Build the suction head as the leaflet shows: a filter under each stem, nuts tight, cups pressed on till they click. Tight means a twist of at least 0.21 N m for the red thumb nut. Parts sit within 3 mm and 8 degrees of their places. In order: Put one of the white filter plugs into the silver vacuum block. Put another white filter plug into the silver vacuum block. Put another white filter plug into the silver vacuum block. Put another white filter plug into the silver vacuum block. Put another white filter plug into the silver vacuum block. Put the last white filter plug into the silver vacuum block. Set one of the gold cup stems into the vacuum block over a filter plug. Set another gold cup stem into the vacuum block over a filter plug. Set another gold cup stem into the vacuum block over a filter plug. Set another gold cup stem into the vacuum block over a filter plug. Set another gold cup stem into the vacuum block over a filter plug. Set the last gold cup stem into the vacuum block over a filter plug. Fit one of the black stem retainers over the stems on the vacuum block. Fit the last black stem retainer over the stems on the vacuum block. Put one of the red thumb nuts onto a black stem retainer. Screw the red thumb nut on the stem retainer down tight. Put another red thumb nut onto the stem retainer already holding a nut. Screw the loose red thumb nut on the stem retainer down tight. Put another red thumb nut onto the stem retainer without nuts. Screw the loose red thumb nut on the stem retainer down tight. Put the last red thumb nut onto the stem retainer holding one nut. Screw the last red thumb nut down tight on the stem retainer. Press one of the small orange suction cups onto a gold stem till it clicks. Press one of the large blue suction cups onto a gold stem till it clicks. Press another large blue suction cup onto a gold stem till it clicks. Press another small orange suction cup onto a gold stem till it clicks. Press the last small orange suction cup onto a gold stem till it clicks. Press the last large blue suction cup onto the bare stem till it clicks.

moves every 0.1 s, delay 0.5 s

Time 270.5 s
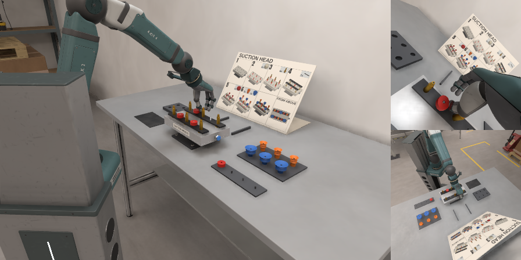C525 R507602516500600500576500565023t511532623i524570626m506570625e430503445

R489500507500497500500
R488500511500497500500t504502500
R491500514500497500500t506504500
R496500511t506507500
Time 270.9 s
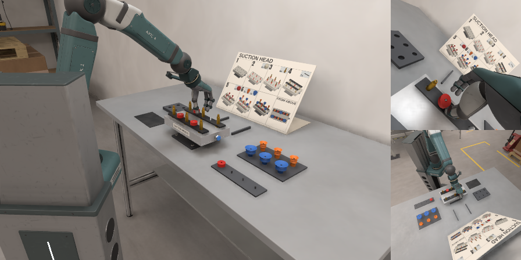C525 R506602516500600500576500565036t513519625i524570626m506570625e430503445

Rt505509500
Rt502509499
Rt500508499
R501500502t499508499
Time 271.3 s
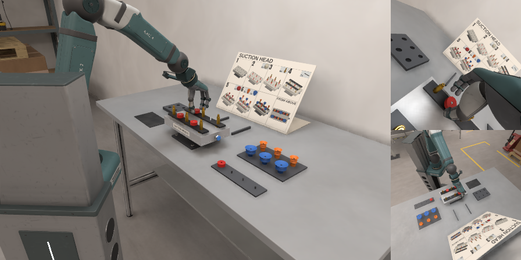C525 R502602519500600500573500569039t514515625i524570626m506570625e429503446

R504500506t498508499
R508499510500499500500t497508499
R514499509500500499500t497509498
R518500506500501499500t496511498
R513501502t493510498
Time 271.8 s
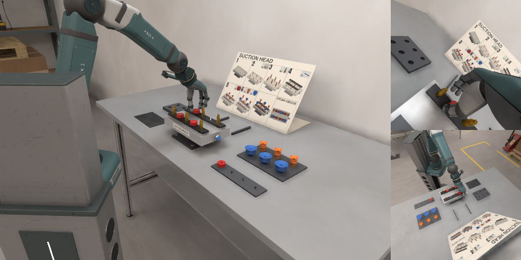C525 R501602520500600500573500569034t519521625i524570626m506570625e429503447

R505501500500501500500t492504499
Rt498496500
Rt501494501
R501500499t502494501
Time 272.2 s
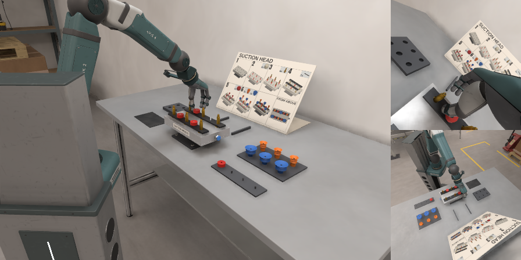C525 R505602524500600500573500569031t521524624i524570626m506570625e432504449

R505500494500501500500
R508500489500503500500t501495501
R505500484500503500500t498494501
R499501482500503500500t497493501
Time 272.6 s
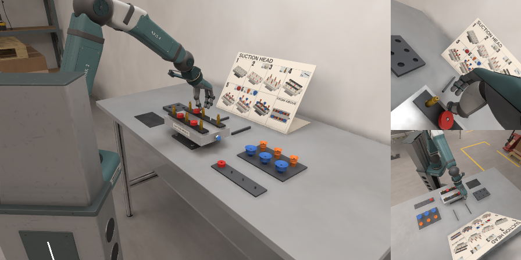C525 R507602524500600500573500568026t513528623i524570626m506570625e433504450

R497501487t498492501
Rt498489502
Rt500491501
hold
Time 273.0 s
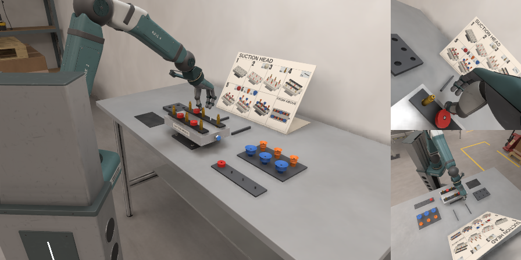C525 R510602521500600500575500566027t517527624i524570626m506570625e433504449

R497501499t501493501
R493501496
R487501494500499500500t502493501
R483501498500498500500t503491501
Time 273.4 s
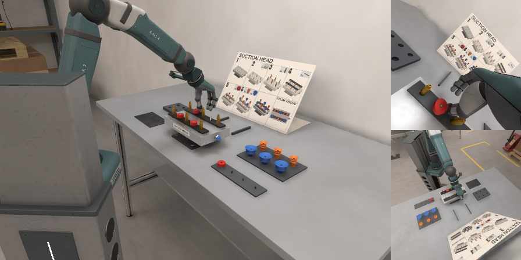C525 R509602517500600500576500564030t514525624i524570626m506570625e432504447

R483501503500497500500t505488502
R487501503t509485503
Rt513483503
R493501500499500501500t515482503
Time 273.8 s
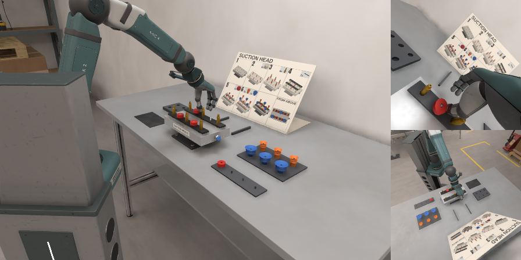C525 R508602517500600500576500565027t513527624i524570626m506570625e430503446

Rt517481503
Rt520480503
Rt523480503
R493502497500500500500t527479503i500502500m500502500
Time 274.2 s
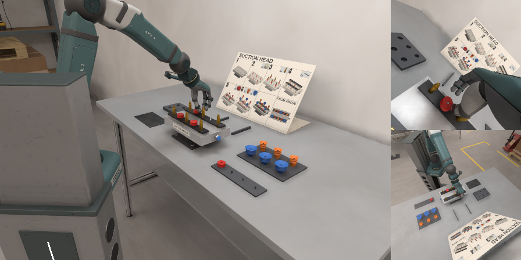C525 R505601517501600500574499567024t503531622i524570626m506570625e429502445

R493501495498496497500t528489500
R494501492495489494500t501505500
R494500495491480489500t490512500
R495500499488474485500t488512500
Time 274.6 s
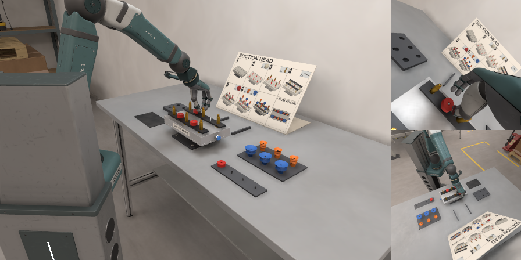C525 R504602518500600500573500568030t501525622i524570626m506570625e429502445

R497500500489474483500t493508499
R497501500492478485500
R497501501496487491500t498502500
R498500502
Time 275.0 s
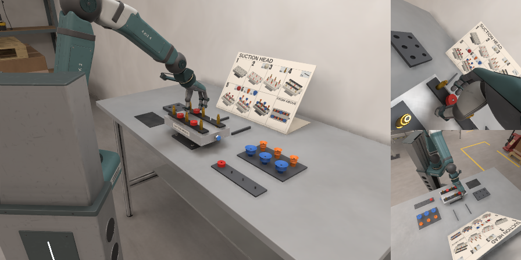C525 R501602516507600495565499576045t526511625i524571626m506572625e426502444

R499500501500499500500
R500500500500500500500
hold
Rt500505500i500494500m500495500
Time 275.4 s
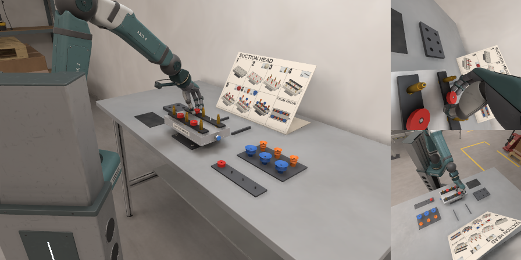C525 R500602515532594488536500593035t516522624i524571626m506572625e425501443

hold
R500500499500501501500t500505500i500497500m500495500
Rt500505500i500500499m500495500
R499501499500501501500t500500499m500495500
R500501500501502501500t500499499m500495500
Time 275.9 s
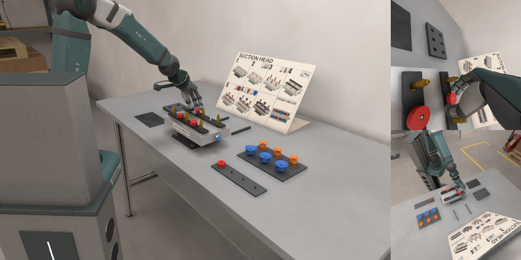C525 R500602516533593488534500594034t515522625i524571626m506571625e425501443

R500500500501503503500t500508498i500494499m500497499
R501499500502508506500t502522494i499488498m499492496
R502499499504513509500t504532488i498482495m499486493
R502499500507518512500t504533486i498481494m499485492
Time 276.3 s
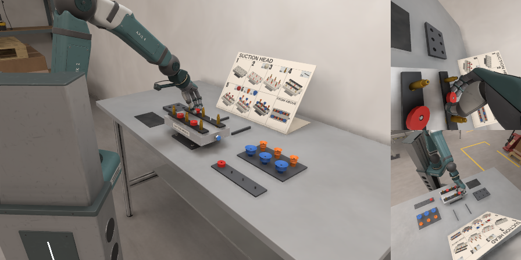C525 R500602515532594488535500594025t515528625i524571626m506565625e425501443

R502499500509521513500t505532486i498481494m499485493
R502499499510523513500
R503499498511525513500t509532487i498484495
R503499498513525512500t511532486i498489496m500483493
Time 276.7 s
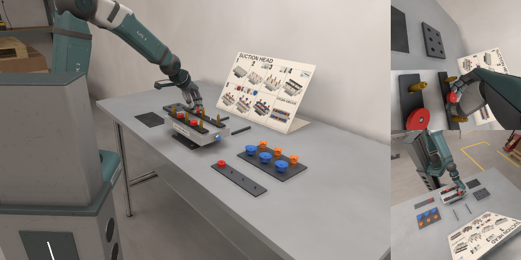C525 R500602515525596488543500590022t514530624i524569626m506563625e425501443

R502499497514525511500
R502499497515525510500t514531486m500485493
R502500497516525509500
R501500497517523507500t517530487i497488496m500484493
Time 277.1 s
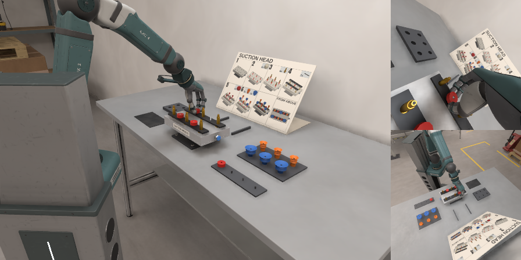C525 R500602515505600496568499573017t509531623i524563624m505564624e427502443

R501500497516519505500
R501500498510512503500t519530487i496486494
hold
Rt520529487i497485494m498485494
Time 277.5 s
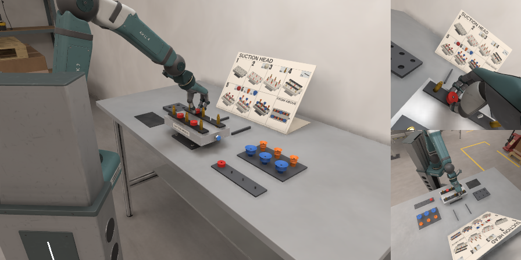C525 R501602515491598517590500544015t507533622i525564625m505563624e426501442

hold
R501500501500500500500t514522492i498489496m498489496
R501500501498498499500t505507499i499497499m500497499
R501500502496495499500t500499500i500501500m501501500
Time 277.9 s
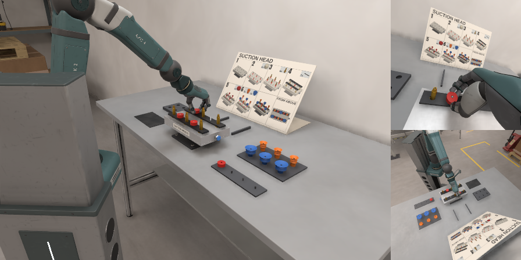C525 R501602514491593536597500524015t506534622i524565625m507563624e424501441

R501500503492490497500t500497500i500503500m501503500
R500500504487484495500t501494500i500505500m501505500
R499500505482474491500t506493501i500506500m500506500
R498499505479467487500t509493502i500502501m499506501
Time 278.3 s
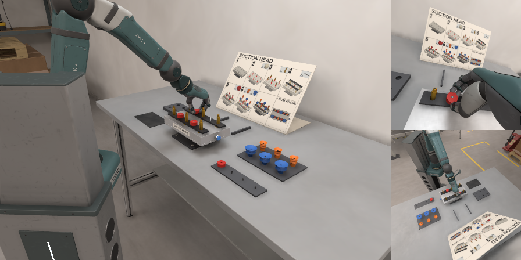C525 R501602515491593534597500526016t506533622i523565625m507563624e424501441

R497499504479462483500t507496502i500499501m499502501
R495500504480461480500t504499501i500498500
R495500503484462478500
R495501502488469479500
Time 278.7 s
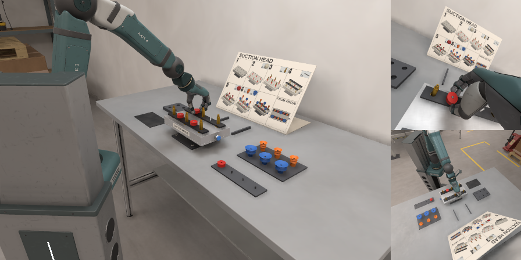C525 R501602515492599515588499548027t507527623i524570625m508568624e426501442

R496501501493482487500t501500500
hold
R499500500
R499500500500500500500
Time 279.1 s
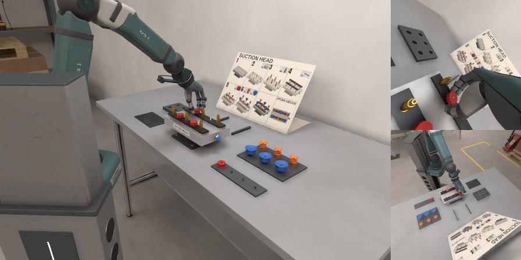C525 R501602515520597489549500587032t514524624i524569625m507571625e426502443

hold
hold
R500500500t500505500i501500500m500495500
hold
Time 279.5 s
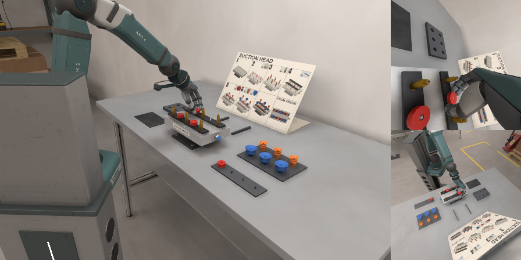C525 R500602516533594488534500594032t515524624i524571625m507571625e425501443

R500500500500501501500t500505500m500495500
Rt500504500i499500500m500495500
R500500500501502501500t500501500m500499500
R500500500501503502500t501513496i499493498m499494497
R501500500502507506500t503525491i499487497m499488494
R502499500504512509500t504533485i499483495m499484492
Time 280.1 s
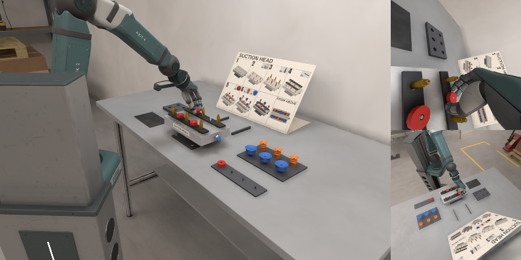C525 R500602515533594488535500594026t515528624i524571625m507566625e425501443

R502499500507517512500t504531486
R502498500509521513500t505531486i498483495m499485494
R503498500510523514500
R503498499511525513500
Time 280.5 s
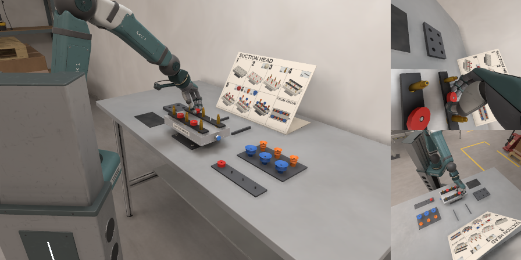C525 R500602515528595488540500592022t515530624i523570625m506564625e425501443

R503499498513525512500t509531487i499489497
R503499497514525511500
R502499497515525510500t514531486i498491497m499484493
R502500496516525509500
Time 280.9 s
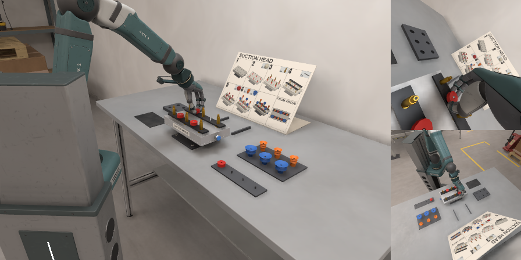C525 R500602515507600494564500577017t511532623i523565624m506564624e426502444

R501500495517523507500
R501501496516520506500t519530487i498491497m498482493
R501501497510512504500
R501501498504505502500t520529487i498489496m498481492
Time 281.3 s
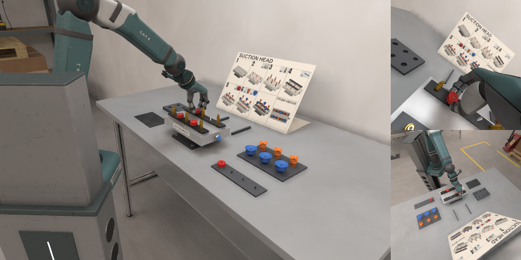C525 R500602515493599514587500549016t506533622i524563624m507565625e426501442

hold
Rt521529486i497487495m500484493
Rt514523492i498490497m501488496
Rt506508498i499497499m500496499
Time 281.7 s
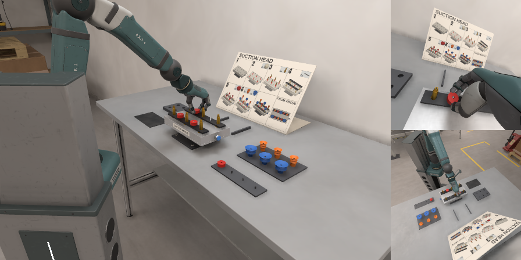C525 R500602515491593536597500525015t505534622i524565625m506564624e424501441

Rt500499500i500501500m500501500
Rt500497500i500503500m499503500
Rt500495500i500505500m500505500
Rt506490501i499507500m500508501
Rt510489502i499503500m501510502
Rt508494502i499500500m502510502
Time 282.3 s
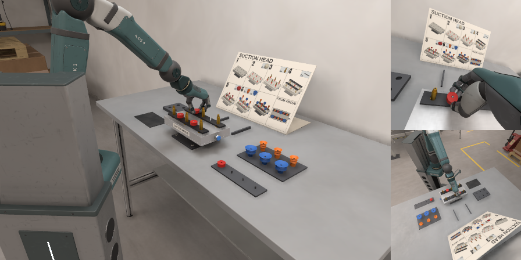C525 R501602515491593536597500524016t505534622i524566625m505563624e424501440

Rt504499501i500498500m502508502
Rm501503501
R500500500500500500500t501501500m500496500
Rm500495500
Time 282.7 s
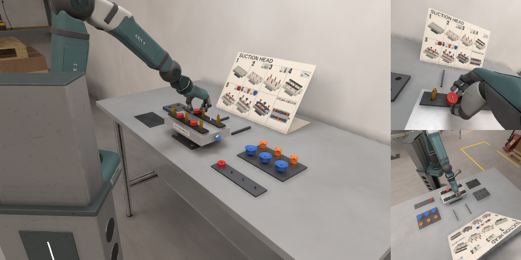C525 R501602515491593537597500523029t508526623i524572625m505568623e424501441

Rm500496500
R500498500t501498500i500502500m499500500
R500491500m500501500
R500483500
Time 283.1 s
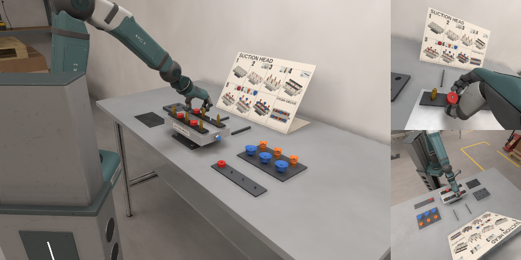C525 R501602515491593537597500523036t514523624i524571625m507576625e424501441

R500479500
R500478500
R500477500
R501475497
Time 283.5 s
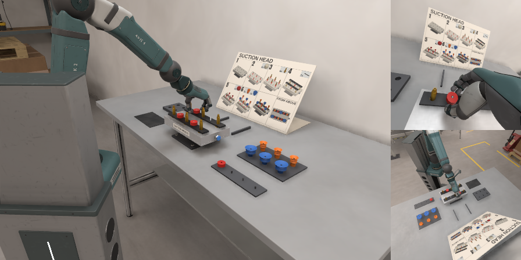C525 R501601515491593537597500523035t515522624i524571625m506572625e424501440

R504474487498500499500
R508476476496501498500
R510485466494501498500
R511495461493502498500
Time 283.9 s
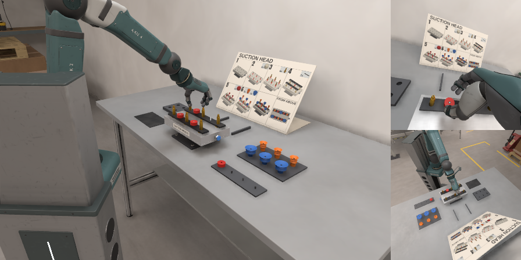C525 R501593515491593537597500523037t515521624i524572625m507573625e419500436

R512502459493502498500
R513506458493502498500
R514508458493502498500
R513510458493502498500
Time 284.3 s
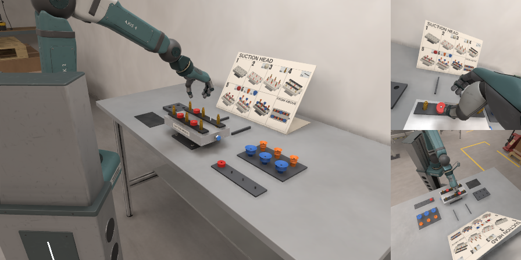C525 R503583508494594533597499522037t515521624i524572625m507573625e414499431

R513510458493502498500
R513510457493503499500
R514511457493503499500
R514513458493502499500
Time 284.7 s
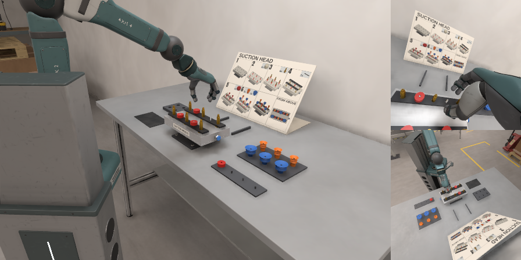C525 R508584491497597524598498520037t515521624i524572625m507573625e411499429

R513515458493502499500
R512519459493502500500
R512525461494502500500
R511530465495502500500
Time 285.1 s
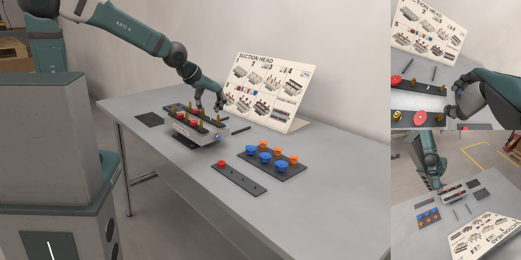C525 R513588474499599515599498517037t515521624i524572625m507573625e411499429

R509537471496502500500
R506541478497501500500
R503537487
R501528494499500500500
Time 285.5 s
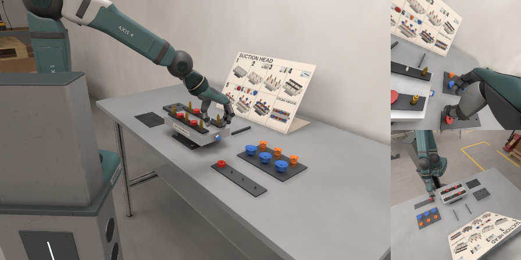C525 R518595457500600506599499514037t515521624i524572625m507573625e416499431

R500515498
R500505499
hold
hold
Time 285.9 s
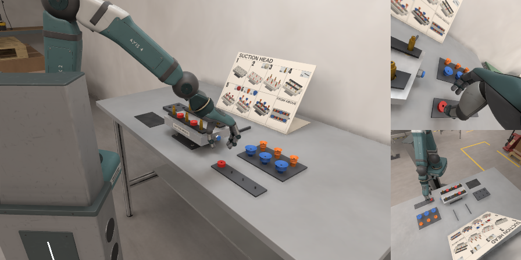C525 R521611447500600500599500512037t515521624i524572625m507573625e427501432

hold
R500507500
R499514500
R499516500
